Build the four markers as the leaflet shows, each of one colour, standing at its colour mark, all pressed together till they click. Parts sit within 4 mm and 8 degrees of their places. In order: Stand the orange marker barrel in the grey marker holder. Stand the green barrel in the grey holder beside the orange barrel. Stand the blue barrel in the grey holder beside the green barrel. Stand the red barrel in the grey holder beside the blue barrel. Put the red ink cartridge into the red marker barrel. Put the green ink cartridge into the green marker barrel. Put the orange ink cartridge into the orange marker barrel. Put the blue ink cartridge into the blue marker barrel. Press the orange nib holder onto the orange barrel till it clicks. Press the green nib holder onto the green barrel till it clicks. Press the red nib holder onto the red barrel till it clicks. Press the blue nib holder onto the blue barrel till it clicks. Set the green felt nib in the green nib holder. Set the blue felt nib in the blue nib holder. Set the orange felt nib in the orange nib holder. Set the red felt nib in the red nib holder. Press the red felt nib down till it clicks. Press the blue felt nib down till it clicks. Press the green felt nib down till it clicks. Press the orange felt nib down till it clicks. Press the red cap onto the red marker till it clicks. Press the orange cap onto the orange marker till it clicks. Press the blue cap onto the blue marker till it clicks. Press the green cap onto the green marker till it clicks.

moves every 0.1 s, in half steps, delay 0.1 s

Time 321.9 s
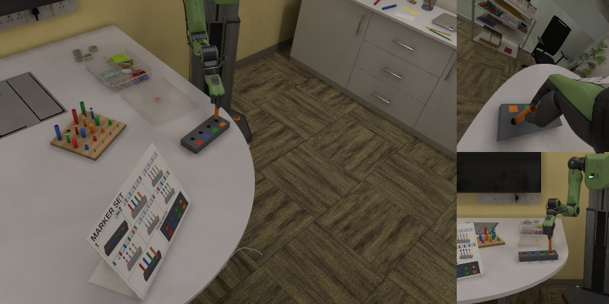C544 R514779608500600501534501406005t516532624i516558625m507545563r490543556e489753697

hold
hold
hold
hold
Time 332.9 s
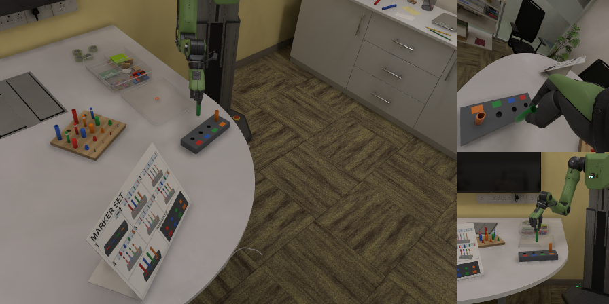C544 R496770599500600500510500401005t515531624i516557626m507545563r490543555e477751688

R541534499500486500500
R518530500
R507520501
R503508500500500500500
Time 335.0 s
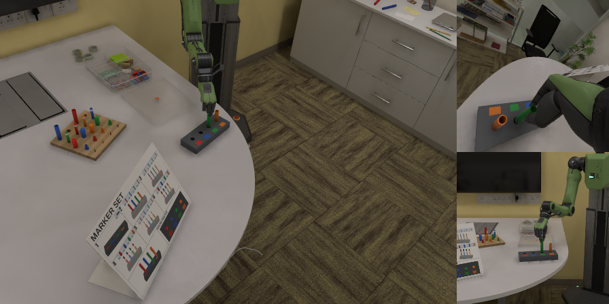C544 R506783598500600500521500402005t515531624i516557626m507545563r490543555e483751690

R500526500
R500534500t503514496
R500530500
R500518500
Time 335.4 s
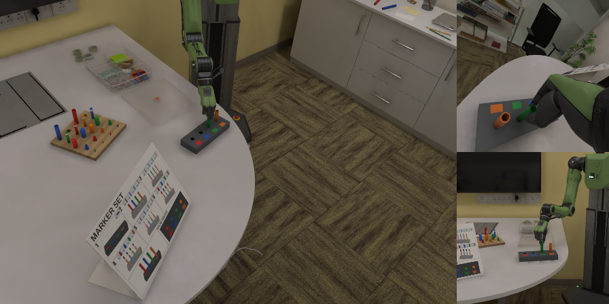C544 R506788598500600500521500402005t515531624i516557626m507545563r490543555e483752691

R500508500
hold
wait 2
Rt501507498i501494498
R501498501t499500500i500499500
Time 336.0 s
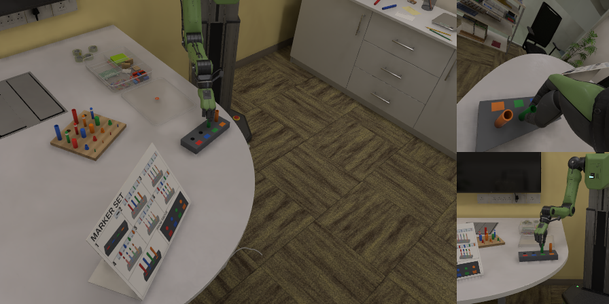C544 R506790598500600500521500402005t516531624i516557626m507545563r490543555e483752692

R501496501t500498500i500501500
R500492500t500497500i500502500
R500476500t501497500i500504500
R497458497t500493500i499510500m500500502r500499503
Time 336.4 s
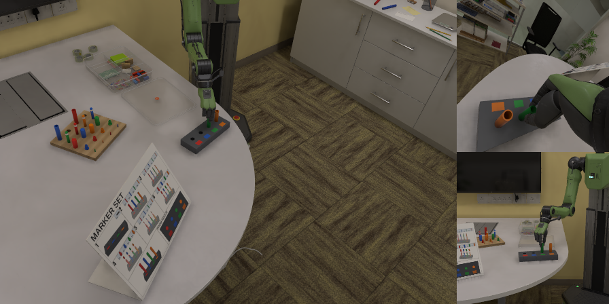C544 R506790598500600500521500402009t516528625i516559626m507545563r490543555e483752692

R482442490500506500500t499491500i499513500m500497504r500498506
R462438477500514500500t499494500m499500505r500497506
R431460457500526500500m499500506r500499506
R401488439500536500500m500500506r500500505
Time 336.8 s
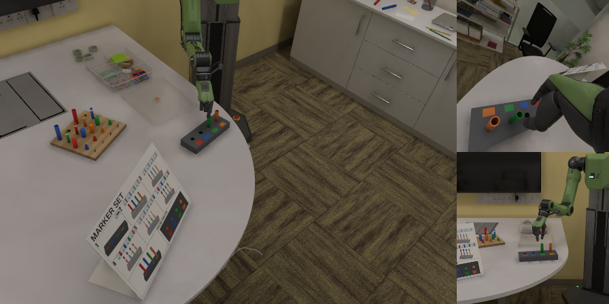C544 R502778595500600499516499401022t515520625i515572626m507543566r490540561e481750688

R390504432500540500500m500500502
R388510430500538500500m500500502
R387514432500534500500m500500502r500500501
R390516434499532501500m500500502
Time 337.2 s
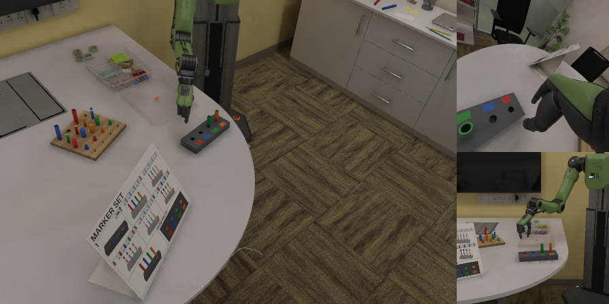C544 R480778581500600500488500401024t515520625i515573626m506544571r490540565e469744676

R397516441499526501500m500500502
R408516448499520501500m500500502
R427514459499514501500
R446510471499510501500
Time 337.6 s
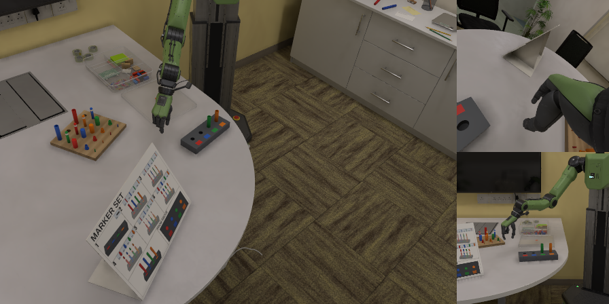C544 R458781568500600500469500405023t515520625i515573626m506543574r490540566e462733665

R471504485
R490500496
R499500501500500500500
R499500501
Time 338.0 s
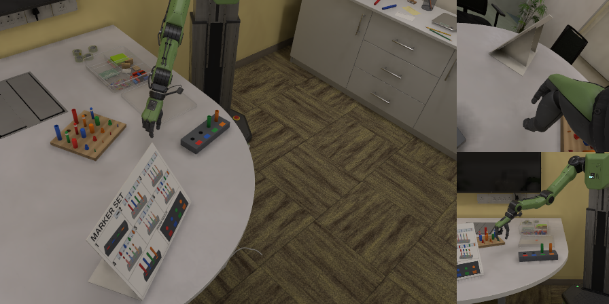C544 R451783563500600500465500407023t515520625i515573626m506543574r490540566e460728660

hold
hold
hold
B502500497
B509500487
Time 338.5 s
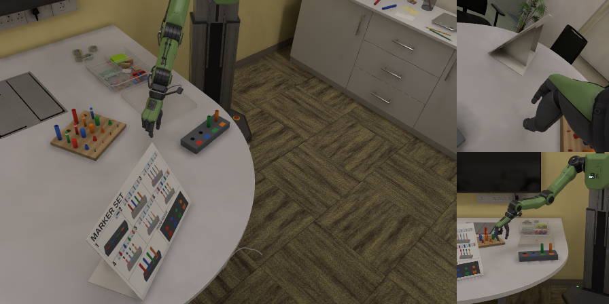C544 R450783564500600500464500407023t515520625i515573626m506543574r490540566e460728660

B520500475
R497504497 B530499467
B538499460
R501504496500500500500 B544499451
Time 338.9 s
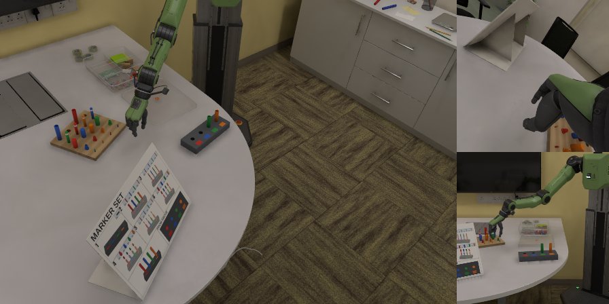C544 R432783562500600500454500411023t515520625i515573626m506543574r490540566e453728658

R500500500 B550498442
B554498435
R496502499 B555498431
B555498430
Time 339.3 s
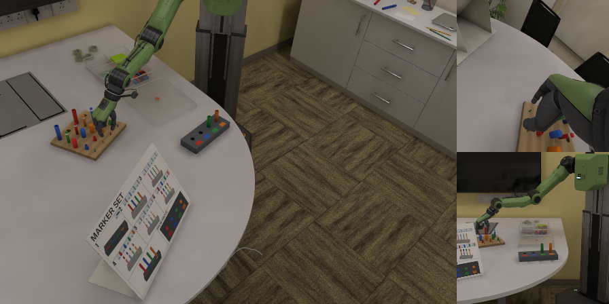C544 R399783559499600500438499422023t515520625i515573626m506543574r490540566e439729650

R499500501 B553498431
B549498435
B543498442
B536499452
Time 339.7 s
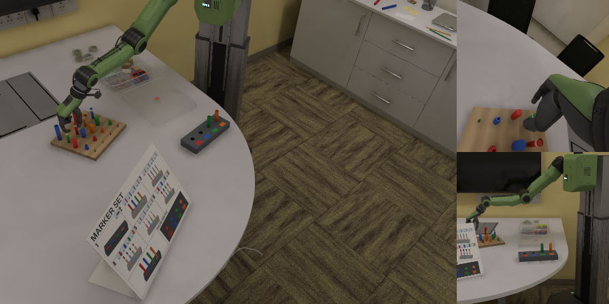C544 R364783564499600500423500436023t515520625i515573626m506543574r490540566e422728644

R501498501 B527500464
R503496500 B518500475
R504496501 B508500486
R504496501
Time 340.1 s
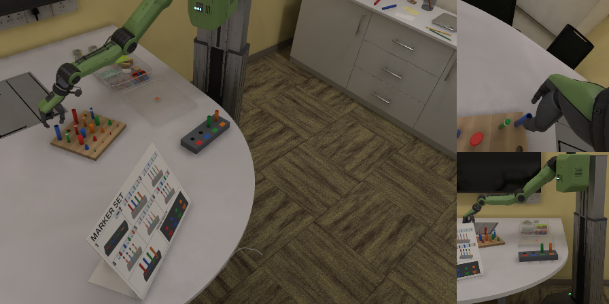C544 R348783568500600500417500444023t515520625i515573626m506543574r490540566e412728642

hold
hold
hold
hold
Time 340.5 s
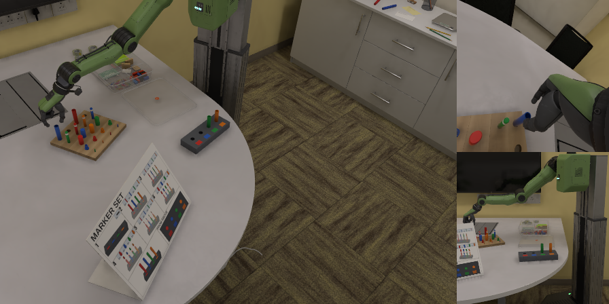C544 R349783569500600500417499444023t515520625i515573626m506543574r490540566e412728642

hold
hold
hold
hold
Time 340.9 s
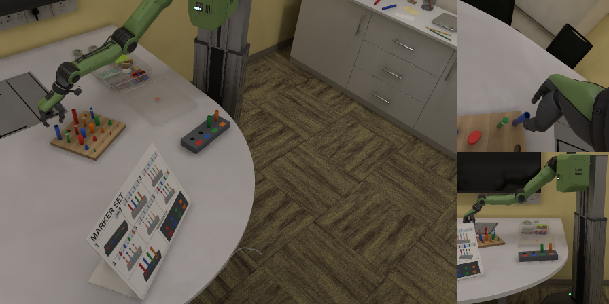C544 R348783569500600500417500444023t515520625i515573626m506543574r490540566e412728643

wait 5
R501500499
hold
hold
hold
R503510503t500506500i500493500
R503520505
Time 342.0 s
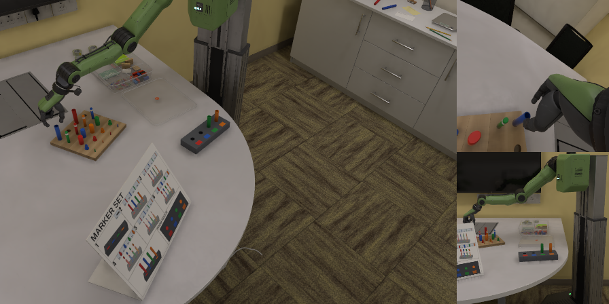C544 R348783569500600500417500444023t515520625i515573626m506543574r490540566e412728643

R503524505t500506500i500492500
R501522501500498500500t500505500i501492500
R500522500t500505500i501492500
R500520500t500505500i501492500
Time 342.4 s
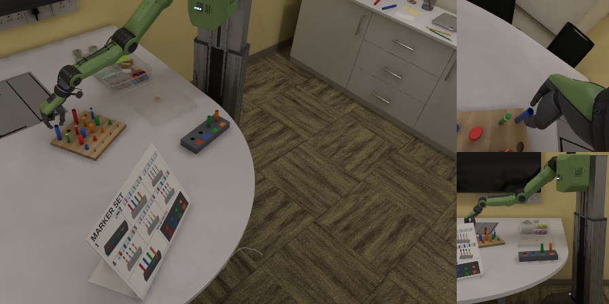C544 R349788570500600500418500443012t515527625i515565626m506543574r490540566e412729643

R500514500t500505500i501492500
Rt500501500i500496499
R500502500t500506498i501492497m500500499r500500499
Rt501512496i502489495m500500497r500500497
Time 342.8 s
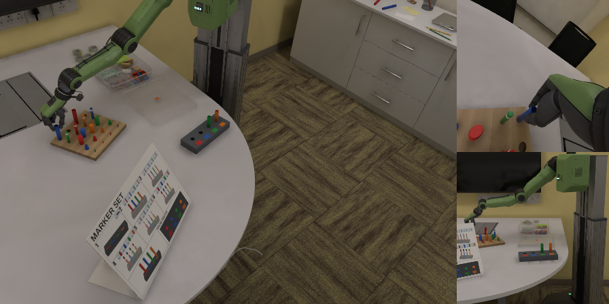C544 R349790570500600500418500443006t515530625i516558627m506543574r490540566e412728642

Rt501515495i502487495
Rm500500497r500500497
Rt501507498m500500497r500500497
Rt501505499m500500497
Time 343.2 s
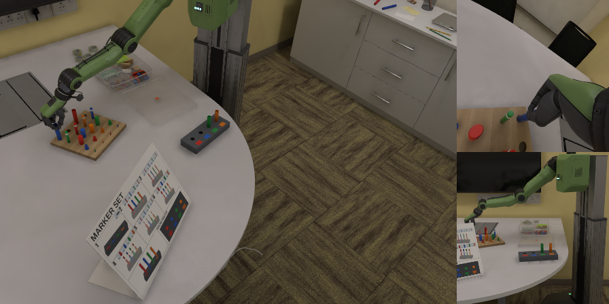C544 R349791570500600500418500443000t516538622i517549623m506543571r490540563e412728642

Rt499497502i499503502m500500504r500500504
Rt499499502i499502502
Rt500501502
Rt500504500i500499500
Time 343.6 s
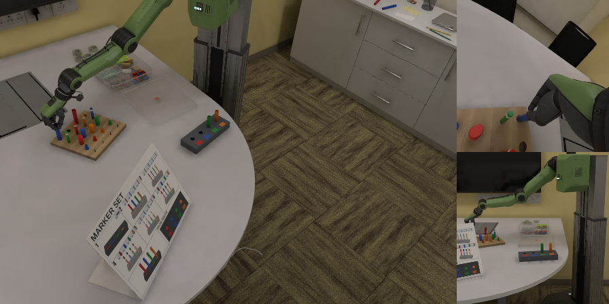C544 R349791570500600500418500443000t515536624i517552625m506543573r490540565e412728642

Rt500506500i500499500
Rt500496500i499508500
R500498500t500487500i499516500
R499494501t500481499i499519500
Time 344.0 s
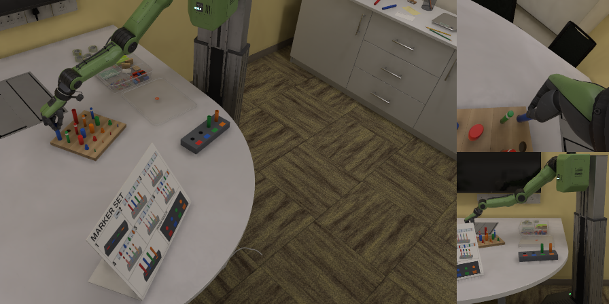C544 R349791570500600500418500443000t515539625i516553626m506543574r490540566e412728642

R499490501500502500500t500486499i499514500
R499486501t500493500
R499482504500502500500
R499482504500502500500
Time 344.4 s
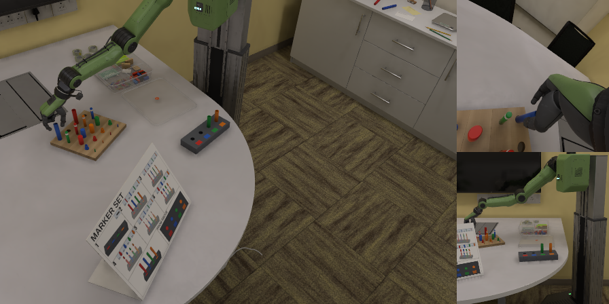C544 R349789570500600500417500444021t515521624i515572625m507543574r490540566e412729643

R499484501500502500500
R499486501500502500500
R499490501
hold
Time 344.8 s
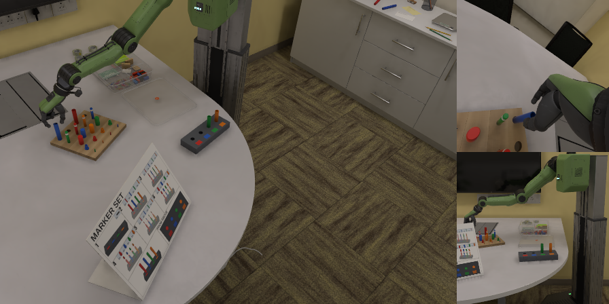C544 R348785571500600500416500445022t515521625i515572625m507543574r490540566e412729644

hold
hold
hold
R496500504494512495500t500503500i500499500
R494500510490524491500t500507499i500495499m500500499r500500499
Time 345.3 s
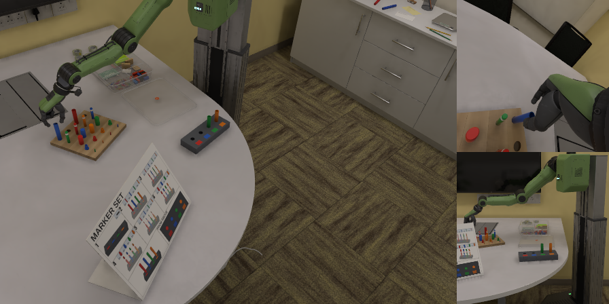C544 R348785571500600499416500446022t515521625i515572625m507543574r490540566e412730644

R492502512488530489500t500502500i500498500m499500500r500500501
R492502512488530489500t500505499i500496499r501500500
R495506512487528491500t500498500i500501500m500500501r500500501
R496510507488524492500
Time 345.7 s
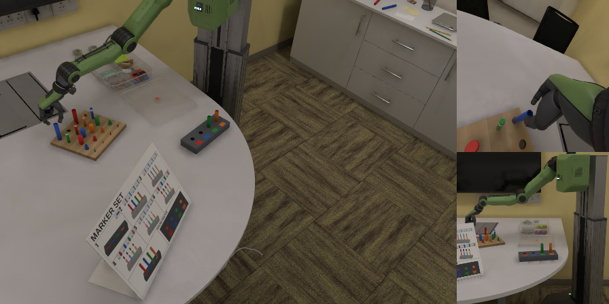C544 R347785573507599489406503466015t515526624i515569625m506543574r490540566e411730646

R499514501493514493500
R501518499497502497500
R503520497
R503518497500496500500
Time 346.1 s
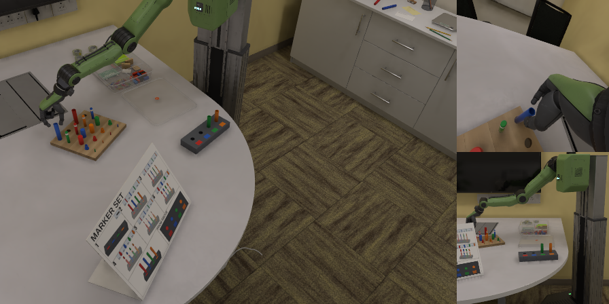C544 R347789573509598484404505473018t515524624i515570625m506543575r490540566e411730646

R503510497
R501506499
R500502500
hold
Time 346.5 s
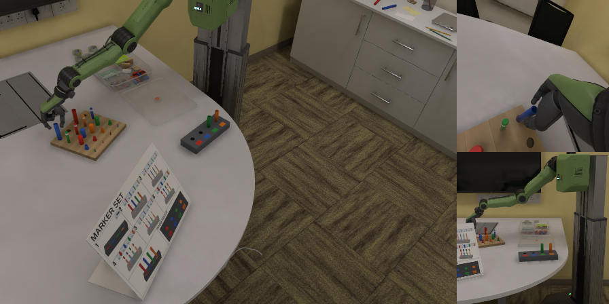C544 R347791573510598484404505472018t515524624i515570625m506543575r490540566e411730645

hold
Rt500504500i500498500
Ri500497500
Rt500504500
Rt500504500i500497500
Ri500497500
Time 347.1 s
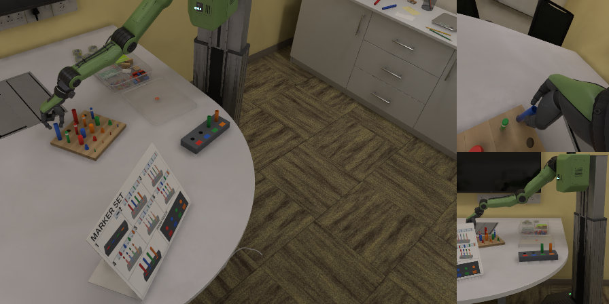C544 R347791573510598484404505472013t515527624i515568625m506543575r490540566e411730645

Rt500503500
Rt500503500i500497500
Rt500503500i500497500
Rt500504500i500497500
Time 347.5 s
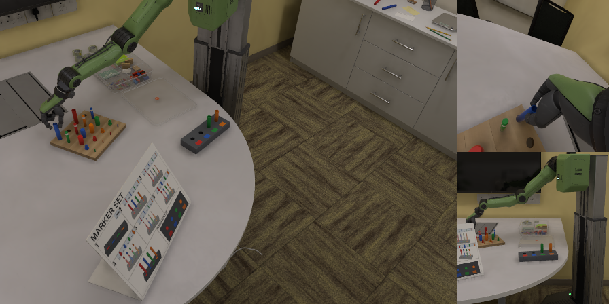C544 R347791573510598484404505472008t516531624i516565625m506543575r490540566e411730645

Rt499499500i500497500
Rt499498500i500497500
Ri500496500
Ri500496500
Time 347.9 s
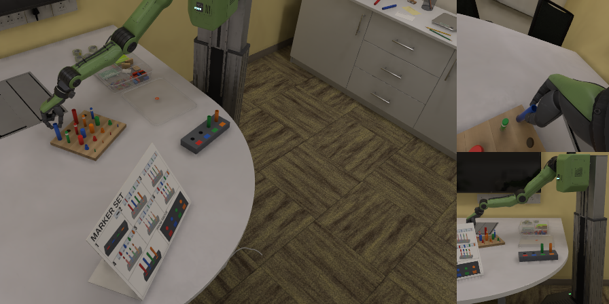C544 R347791573510598484404505472007t515531624i516562625m506543575r490540566e411730645

Ri500496500
Rt500505499i500498499m500500499r500500499
Rt501511498i501494498m500500497r500500497
Rt502515496i502490496
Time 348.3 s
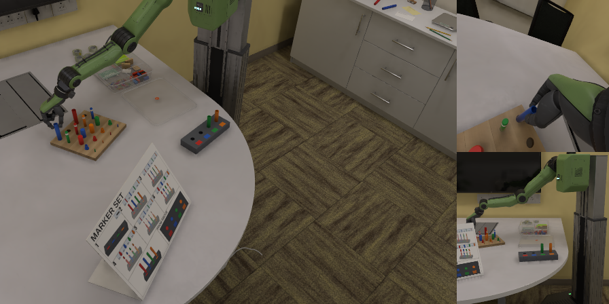C544 R347791573510598484404505472007t515529625i516559625m506543574r490540566e411730645

Ri502489496m500500497r500500497
Rt501513496i502487496m500500497r500500497
Rm500500497
Rm500500497r500500497
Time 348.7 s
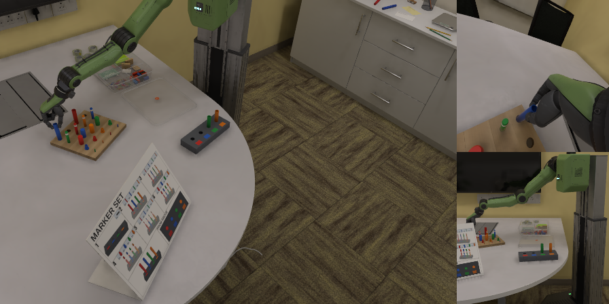C544 R347791573510598484404505472004t515533624i516559625m506544571r490541562e411730645

hold
Rm500500497r500501497
R500500500501498501500
R503498497506488505500m500500497r500501498
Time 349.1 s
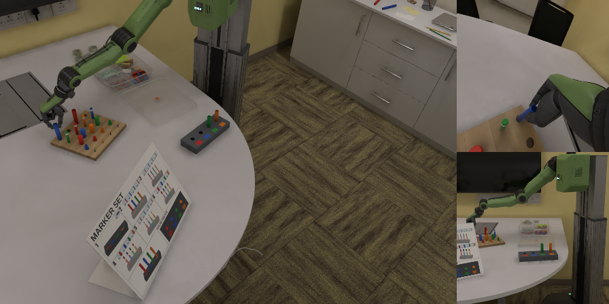C544 R347791573510598484404505472004t515532624i516559625m507544568r490541559e411730645

R505496491510476509500
R508496488512472511500m500500497r500501498
R506496490515472510500
R506496490513472509500
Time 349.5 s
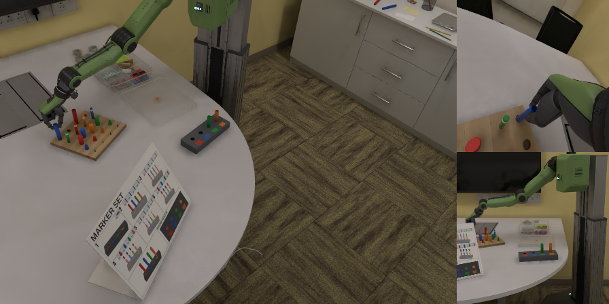C544 R348791572506599491409502458004t515532624i516559625m507544564r490542557e412729644

R506496490510476509500m500501499r500501500
R505498494506486505500
hold
hold
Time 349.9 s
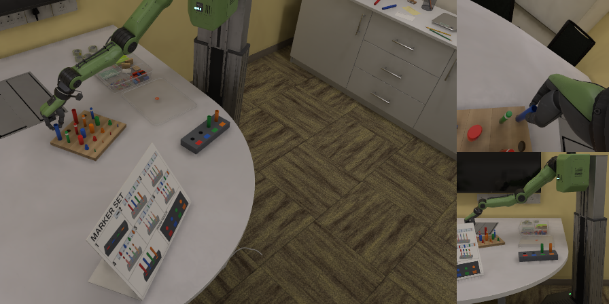C544 R349790570500600500417500444004t515532624i516559625m507545563r490543556e412728642

R500500500500500500500
R500498500
R500482500
R501462501500502500500
R510438504500504500500
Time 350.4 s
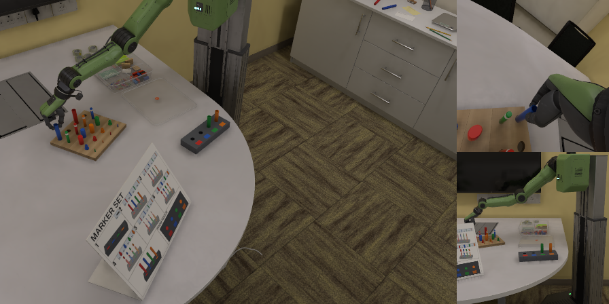C544 R349788570500600500417500444004t515532624i516559625m507545562r490543556e412729643

R526422504
R556420507500498500500
R584430510501494499500
R603450514501486499500
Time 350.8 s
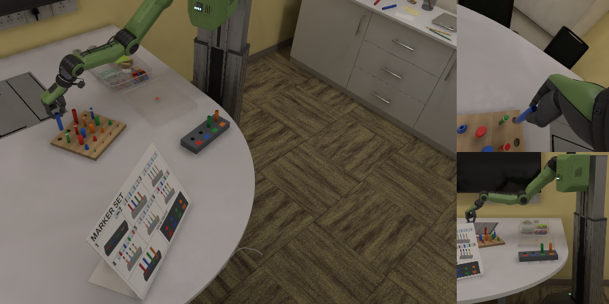C544 R355773571499600500417499445004t515532624i516559625m507545562r490543556e414733648

R613468514501480499500
R621484514501474499500
R624496514501470499500
R624506514501468499500
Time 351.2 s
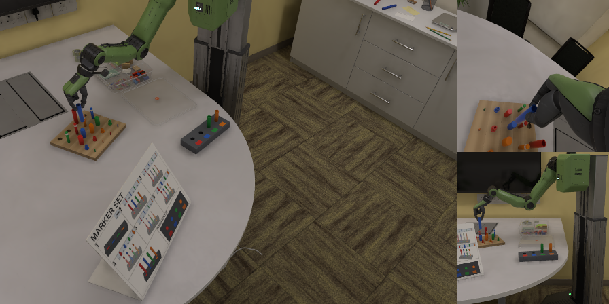C544 R378765575499600500425499434004t515532624i516559625m507545562r490543556e423743655

R624514514501464499500
R621524514501462499500
R617532513501462499500
R604536509500466497500
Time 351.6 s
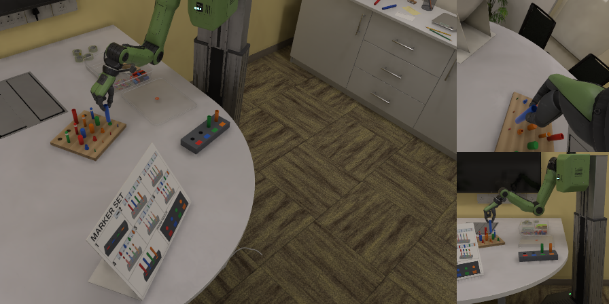C544 R404767578499600500445500416004t515533624i516559625m507545562r490543556e439752661

R586538509499472499500
R561540506500480500500
R537538503501488499500
R518524500
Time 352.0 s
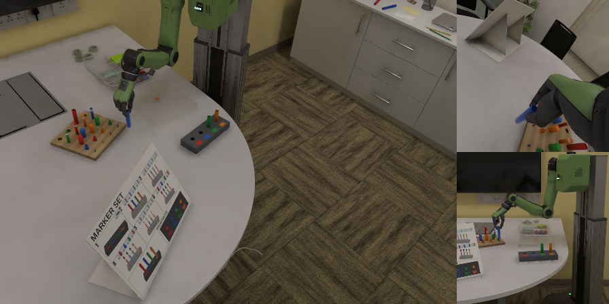C544 R422776581499600500464500407004t515533624i516559625m507545562r490543556e455756666

hold
hold
Rt502512496i502487495
B500500501
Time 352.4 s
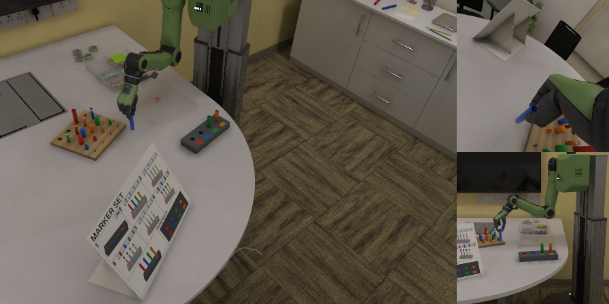C544 R424779581500600500466500406004t515533624i516559625m507545562r490543556e457756667

R500500500 B497500507
B492500519
R503500500 B486500534
B481499547
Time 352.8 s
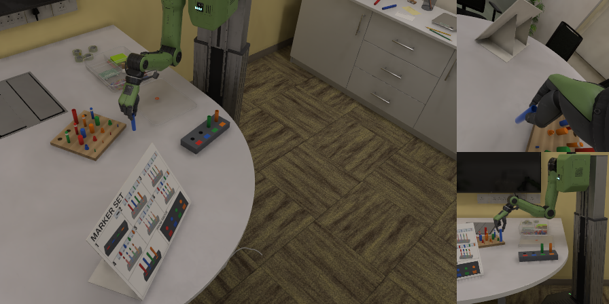C544 R427779580500600500468501405005t515532624i516558625m507545562r490543556e458756667

R501498501499500501500 B477499557
R501498501 B473498564
B470498570
B469498573
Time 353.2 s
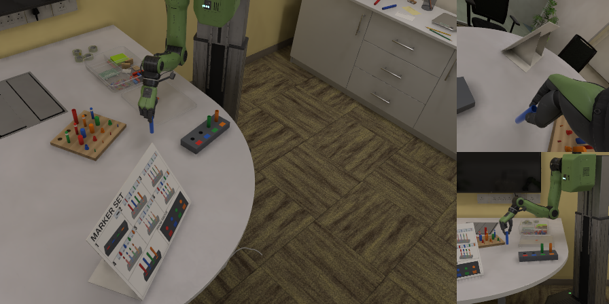C544 R449779578500600500484500401005t515532624i516558625m507545562r490543556e465756669

R501500501 B470498574
B471498572
B472498566
R500500500500500500500 B475498558
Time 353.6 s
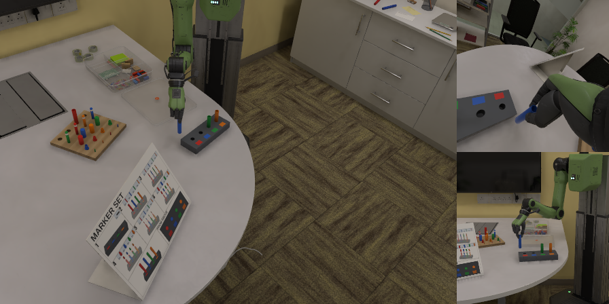C544 R478779580500600500507500400005t515532624i516558625m507545562r490543556e474756672

B480499548
B485499536
B490499523
R500500497 B495499510
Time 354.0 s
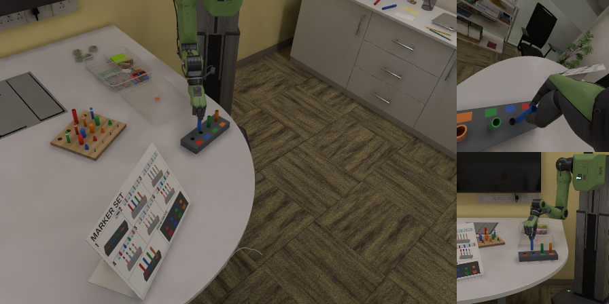C544 R497779586500600500522500402005t515532624i516558625m507545562r490543556e479756676

R499500499
hold
hold
R500500500
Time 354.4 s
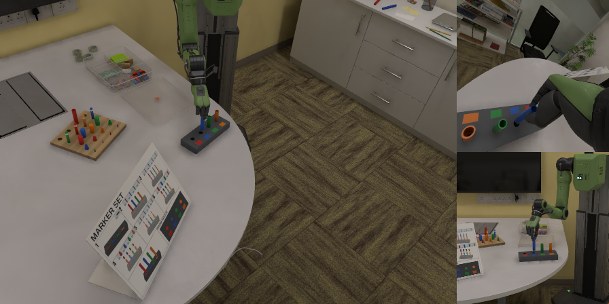C544 R499779587500600500523500403005t515532624i516558625m507545562r490543556e479756677

hold
hold
B500500500
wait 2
R496500502500502500500
R492502501500504500500
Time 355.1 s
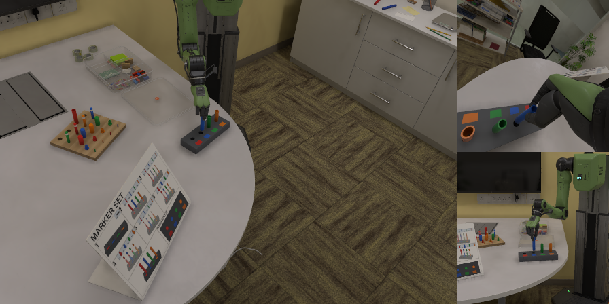C544 R499779587500600500523500403005t515532624i516558625m507545562r490543556e479756677

R493512499
R497520500
R500520500
R501516501
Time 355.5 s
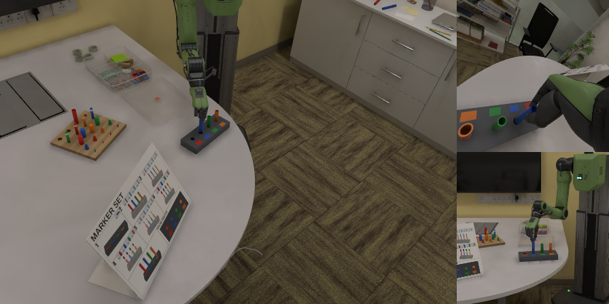C544 R498782587500600500522500402005t515532624i516558625m507545562r490543556e478757678

R500512500
R500512500
R500524500
R500536500
